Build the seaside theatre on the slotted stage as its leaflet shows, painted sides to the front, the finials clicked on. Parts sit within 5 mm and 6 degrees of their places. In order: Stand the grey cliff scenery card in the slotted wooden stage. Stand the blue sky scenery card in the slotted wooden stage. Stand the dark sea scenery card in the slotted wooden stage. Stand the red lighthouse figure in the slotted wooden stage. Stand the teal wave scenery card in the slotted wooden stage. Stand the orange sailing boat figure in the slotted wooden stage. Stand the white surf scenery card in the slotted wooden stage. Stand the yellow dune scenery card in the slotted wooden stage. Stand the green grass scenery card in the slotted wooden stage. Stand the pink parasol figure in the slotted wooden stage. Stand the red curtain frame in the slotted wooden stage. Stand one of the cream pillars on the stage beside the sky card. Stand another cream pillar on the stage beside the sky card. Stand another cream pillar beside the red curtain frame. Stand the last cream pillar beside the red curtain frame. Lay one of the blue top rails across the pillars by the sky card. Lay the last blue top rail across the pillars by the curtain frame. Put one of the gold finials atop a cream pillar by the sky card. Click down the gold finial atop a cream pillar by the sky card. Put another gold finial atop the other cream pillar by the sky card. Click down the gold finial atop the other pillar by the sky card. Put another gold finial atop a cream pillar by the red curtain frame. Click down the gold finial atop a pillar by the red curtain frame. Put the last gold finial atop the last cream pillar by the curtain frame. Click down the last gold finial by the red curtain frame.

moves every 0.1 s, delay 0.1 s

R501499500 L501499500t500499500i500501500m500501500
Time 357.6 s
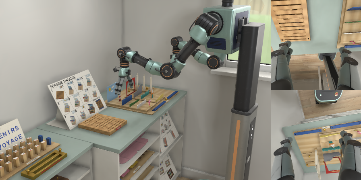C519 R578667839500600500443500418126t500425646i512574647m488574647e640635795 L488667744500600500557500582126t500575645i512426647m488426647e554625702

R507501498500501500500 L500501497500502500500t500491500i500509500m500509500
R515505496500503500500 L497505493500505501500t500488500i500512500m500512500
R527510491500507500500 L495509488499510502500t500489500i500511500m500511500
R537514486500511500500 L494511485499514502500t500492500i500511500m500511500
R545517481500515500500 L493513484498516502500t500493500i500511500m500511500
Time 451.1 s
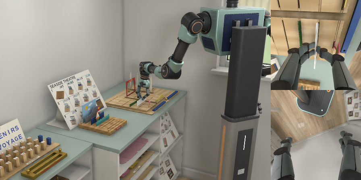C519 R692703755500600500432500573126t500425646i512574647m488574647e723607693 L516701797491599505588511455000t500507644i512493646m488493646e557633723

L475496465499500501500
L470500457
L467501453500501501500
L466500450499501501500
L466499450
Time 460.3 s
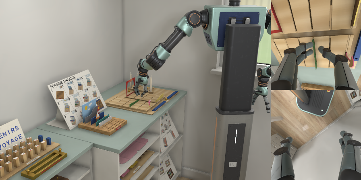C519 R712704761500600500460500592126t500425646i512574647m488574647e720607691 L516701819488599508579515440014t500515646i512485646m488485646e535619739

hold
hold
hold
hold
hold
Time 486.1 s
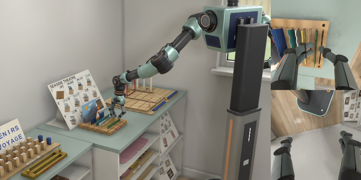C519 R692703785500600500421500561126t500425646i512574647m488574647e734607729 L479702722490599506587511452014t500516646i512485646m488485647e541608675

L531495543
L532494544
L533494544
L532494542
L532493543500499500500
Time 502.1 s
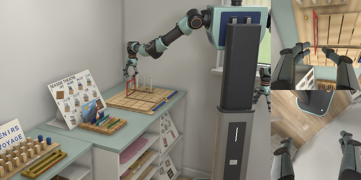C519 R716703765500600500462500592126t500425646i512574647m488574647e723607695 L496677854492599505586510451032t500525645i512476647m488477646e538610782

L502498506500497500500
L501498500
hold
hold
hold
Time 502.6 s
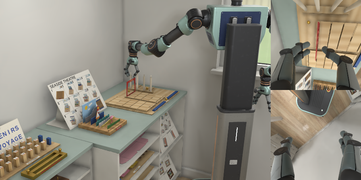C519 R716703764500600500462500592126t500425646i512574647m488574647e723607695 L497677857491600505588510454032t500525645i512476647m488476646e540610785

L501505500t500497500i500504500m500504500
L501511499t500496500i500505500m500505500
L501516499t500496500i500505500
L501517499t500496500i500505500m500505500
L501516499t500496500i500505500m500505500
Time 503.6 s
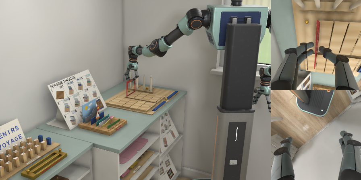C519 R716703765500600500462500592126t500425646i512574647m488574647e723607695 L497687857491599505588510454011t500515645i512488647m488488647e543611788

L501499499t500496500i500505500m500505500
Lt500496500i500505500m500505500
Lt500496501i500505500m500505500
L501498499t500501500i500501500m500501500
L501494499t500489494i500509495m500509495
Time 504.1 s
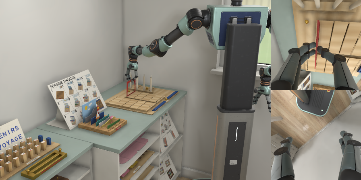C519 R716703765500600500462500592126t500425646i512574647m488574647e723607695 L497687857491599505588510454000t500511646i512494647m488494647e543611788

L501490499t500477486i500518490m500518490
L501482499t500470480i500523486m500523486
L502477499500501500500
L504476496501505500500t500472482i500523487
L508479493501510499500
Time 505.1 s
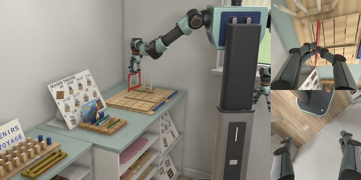C519 R716703765500600500462500592126t500425646i512574647m488574647e723607695 L504670851494599509572511432000t500509644i512495646m488495646e532609769

L511488492500508500500
L507493496
hold
L501499499500500499500
hold
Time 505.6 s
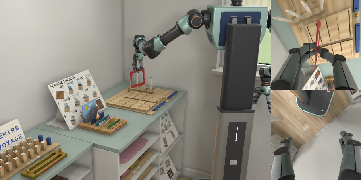C519 R716703765500600500462500592126t500425646i512574647m488574647e723607695 L508666849494599510565511425000t500509644i512495646m488495646e530608766

hold
hold
B499501506
B498503517
B496505530
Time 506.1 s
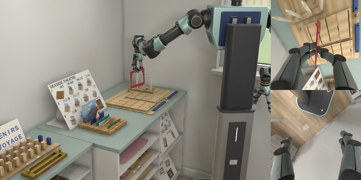C519 R715703765500600500461500592126t500425646i512574647m488574647e724607696 L507666847495599510566511426000t500509644i512495646m488495646e529607763

B495506542
B493508554
B492509562
B491511569
B491511576
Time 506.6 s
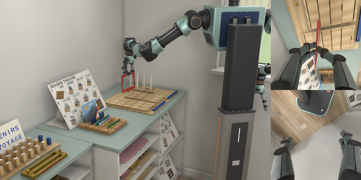C519 R706703772500600500445500583126t500425646i512574647m488574647e727607707 L486666815493599509578511439000t500509644i512495646m488495646e523607734

B490512579
B490512580
B490512579
B491511577
B491510573
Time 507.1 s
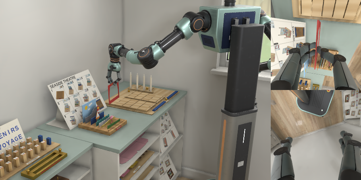C519 R688703780500600500424500564126t500425646i512574647m488574647e727607723 L465666759491599507592511463000t500509644i512495646m488495646e524607691

B492509565
B493509557
B494508547
B496505533
B497503522
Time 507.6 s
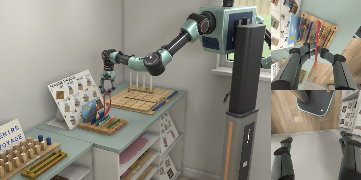C519 R675703782500600500412500547126t500425646i512574647m488574647e725607734 L461666715490599505598511483000t500509644i512495646m488495646e531607664

B499501510
hold
hold
hold
hold
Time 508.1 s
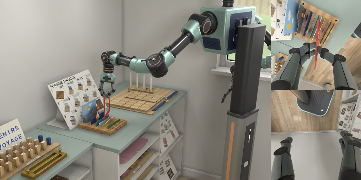C519 R673703782500600500411500545126t500425646i512574647m488574647e725607735 L461666710490599504598511486000t500509644i512495646m488495646e532607661

hold
hold
hold
hold
L509498501500503499500
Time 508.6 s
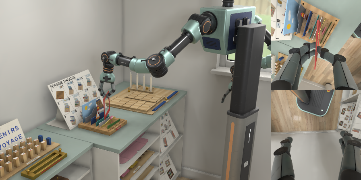C519 R673703782500600500411500545126t500425646i512574647m488574647e725607735 L461666710490599504598511486000t500509644i512495646m488495646e532607662

L517499500500507498500
L523502500500512496500
L526507500500516496500
L526516501498517499500
L524523502495515504500
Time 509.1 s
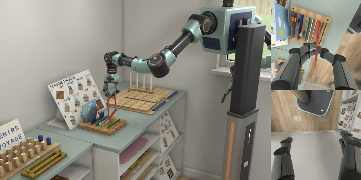C519 R673703782500600500411500545126t500425646i512574647m488574647e725607735 L471668710495600505594506468000t500509644i512495646m488495646e535607656

L518525505494512506500
L512522506495509505500t500473483i500523486m500523486
L506513505497505503500
L503506502
L501501500
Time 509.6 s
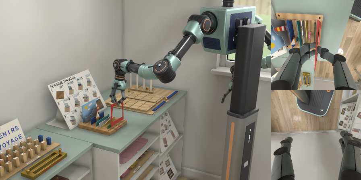C519 R673703782500600500411500545126t500425646i512574647m488574647e725607735 L477678712488599499587510452000t500509644i512495646m488495646e542615658

hold
hold
hold
hold
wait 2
L500500500501500501500
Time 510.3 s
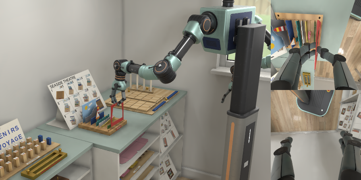C519 R673703782500600500411500545126t500425646i512574647m488574647e725607735 L477679712488599499587510452000t500509644i512495646m488495646e542615658

L499502499502501502500
L499503499503501503500
L500504500
L501505500
L501505500
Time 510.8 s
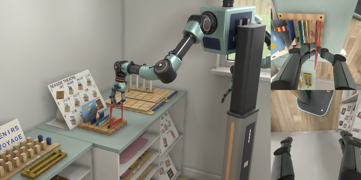C519 R673703782500600500411500545126t500425646i512574647m488574647e725607735 L476681711485599502586514451000t500509644i512495646m488495646e543614656

L501505501
L501503503
L502501504
L503500504
L504501504
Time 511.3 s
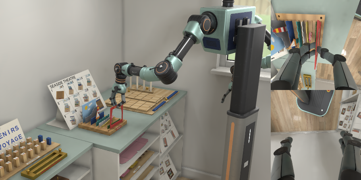C519 R673703782500600500411500545126t500425646i512574647m488574647e725607735 L477683712485599502586514451000t500509644i512495646m488495646e544616658

L502501501501500499500
L499502498503500499500
L498502496504500499500
L499503496503500498500
L499503497502500498500
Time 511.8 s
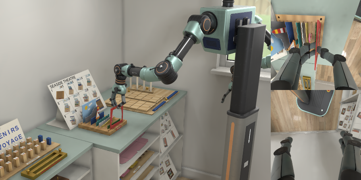C519 R673703782500600500411500545126t500425646i512574647m488574647e725607735 L477684712487599506587514452000t500509644i512495646m488495645e543615656

L499503498
L500503498501500500500
L500502498501500500500
L500501499
hold
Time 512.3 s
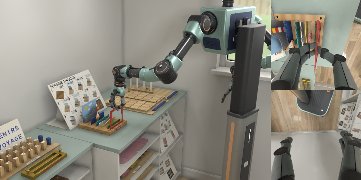C519 R673703782500600500411500545126t500425646i512574647m488574647e725607735 L476686710488599508587514452000t500509644i512495646m488495645e543614656

hold
L501499500
hold
Lt500486493i500512494m500512494
Lt500501500i500501500m500501500
Lt500501500i500499500m500499500
Lt500502500i500497500m500497500
Lt500503500i500496500m500496500
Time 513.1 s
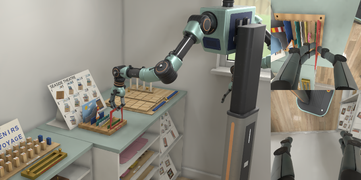C519 R673703782500600500411500545126t500425646i512574647m488574647e725607735 L476686710488599508587514452000t500511644i512494646m488494646e543614656

hold
Li500497500m500497500
Li500495500m500495500
Lt500501501
Lt500501501
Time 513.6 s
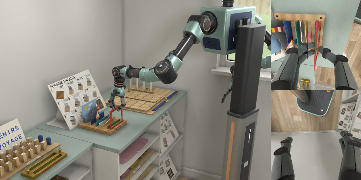C519 R673703782500600500411500545126t500425646i512574647m488574647e725607735 L476686710488599508587514452009t500514644i512488646m488488646e543614656

L501494500t500501501m500498501
L501485500i500499500
L500481502500497500500t500501500
L499482504500492499500
L499485508500487499500
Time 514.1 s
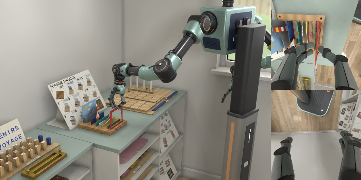C519 R673703782500600500411500545126t500425646i512574647m488574647e725607735 L476681711488599507588514455013t500516645i512486646m488486647e541612654

L497488511500483499500
L496491513500482498500
L495493514500481498500
L494495515500481499500
L494496515500482499500
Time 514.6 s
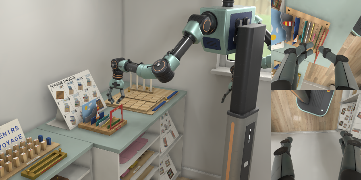C519 R673703782500600500411500545126t500425646i512574647m488574647e725607735 L473676717490599504598511484014t500516645i512486646m488486647e539616663

L494497515500482499500
L494498514500483499500
L495498513499485499500
L496498510499489499500
L498498507500494500500
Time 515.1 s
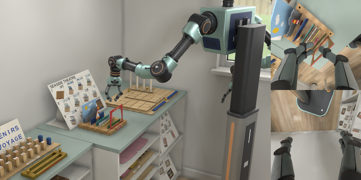C519 R673703782500600500411500545126t500425646i512574647m488574647e725607735 L470675724491600501599509513014t500516645i512486646m488485647e538619675

hold
hold
hold
hold
hold
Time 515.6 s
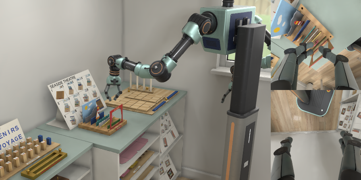C519 R673703782500600500411500545126t500425646i512574647m488574647e725607735 L469675725491600501598509517014t500516645i512486646m488485647e538619676

L500499499
hold
hold
hold
B500500498
B500501491
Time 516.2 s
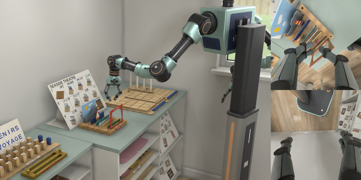C519 R673703782500600500411500545126t500425646i512574647m488574647e725607735 L469675725491600501598509517014t500516645i512486646m488485647e537619676

B500501480
B500502468
B500503457
B500503449
B500503441
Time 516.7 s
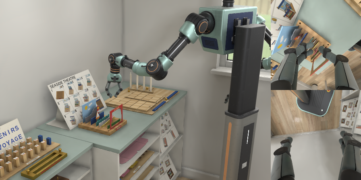C519 R680703777500600500417500556126t500425646i512574647m488574647e725607724 L470675746491600502600509504014t500516645i512486646m488485647e532619689

B500504432
B499505426
B499505421
B500505420
B500506417
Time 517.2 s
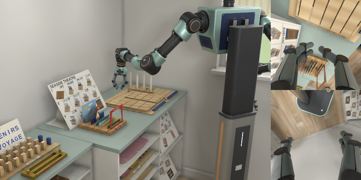C519 R692703764500600500435500576126t500425646i512574647m488574647e721607700 L481675789492600504597509478014t500516645i512486646m488485647e525619718

B500506418
B500505420
B500505421
B500504427
B500504432
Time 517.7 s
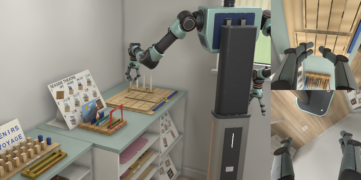C519 R699703747500600500459500591126t500425646i512574647m488574647e709607677 L505675831493600506587509451014t500516645i512486646m488485647e527619750

B500504439
B499504447
B499503456
B500502468
B500501480
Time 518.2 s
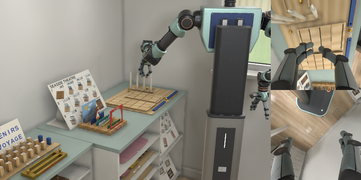C519 R702703735500600500476500597126t500425646i512574647m488574647e699607665 L525675852495600507577509436014t500516645i512486646m488485647e533619769

B500500490
hold
hold
hold
L502499503500497500500t500507500i500493500m500493500
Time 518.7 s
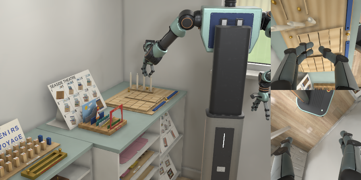C519 R702703734500600500477500597126t500425646i512574647m488574647e698607664 L528675854495600507576509435014t500516645i512486646m488485647e534619771

L504498508500493500500t500510500i500489500m500489500
L507497513499488499500
L509497515499484499500
L509497515499483500500
L508498515500482500500
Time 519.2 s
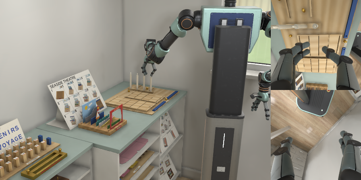C519 R702703734500600500477500597126t500425646i512574647m488574647e698607664 L531675861495600505588507453034t500526645i512475646m488475647e540619779

L507497514500482500500
L507497513499481499500
L508497514499482499500
L507497515499483500500
L507498514500485500500
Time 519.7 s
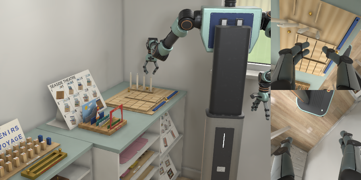C519 R702703734500600500477500597126t500425646i512574647m488574647e698607664 L534674869495600501599505484034t500526645i512475646m488475647e548617789

L506498511500489500500
L504498506500494500500
hold
L501498499
hold
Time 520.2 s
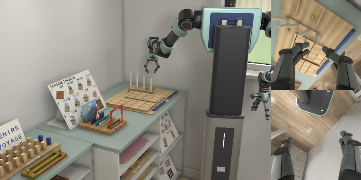C519 R702703734500600500477500597126t500425646i512574647m488574647e698607664 L536673872495600500600505495034t500526645i512475646m488475647e550615793

hold
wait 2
L500499499
L500503499t500495500i500504500m500506499
L500510499
L501518499i500504500m500505500
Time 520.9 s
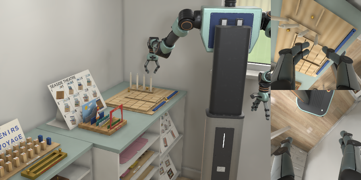C519 R702703734500600500477500597126t500425646i512574647m488574647e698607664 L536675872495600500600505495030t500524645i512476646m488477647e551615793

L501524499500499500500t500496500i500504500m500504500
L500523499t500496500i500504500m500504500
L500519499t500496500i500504500m500505500
L500512499t500496500i500504500m500504500
Lt500496500i500504500m500504500
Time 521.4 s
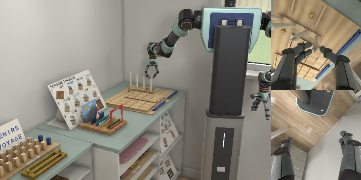C519 R702703734500600500477500597126t500425646i512574647m488574647e698607664 L536686872495600500600505496018t500517645i512482646m488484646e553614795

Lt500496500i500504500m500505500
Lt500496500i500504500
Lt500496500i500504500m500505500
Lt500496500i500504500m500505500
Lt500501500i500499500m500502500
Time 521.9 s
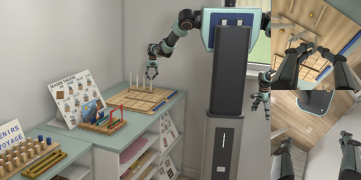C519 R702703734500600500477500597126t500425646i512574647m488574647e698607664 L536687872495600500600505496007t500512646i512487647m488490647e553614795

Lt500497499i500502499m500502499
L501496499t500492497i500505498m500504498
L501492499t500491496i500507497m500505497
L500487499t500494497i500505498m500504498
L500481499t500494497i500507498m500505498
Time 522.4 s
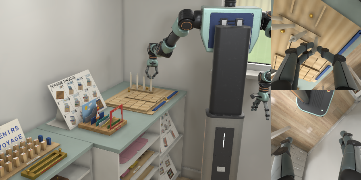C519 R702703734500600500477500597126t500425646i512574647m488574647e698607664 L536684872495600500600505496004t500510645i512488646m488491646e553615794

L496478498500503500500m500504499
L489478495501507500500t500493498
L478479493501511500500
L468478493501515499500t500493497
L462478496501517499500i500507497m500505498
